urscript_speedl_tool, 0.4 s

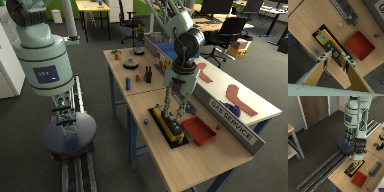R 166 532 541, 0 100 0, 90 0 -44, 40. Camera 646, 3 62 78, 100 -5 0

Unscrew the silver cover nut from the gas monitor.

speedl(in_tool([0.002, -0.001, 0.026, 0.00, 0.00, 1.19]), a=5)
rq_move(197)
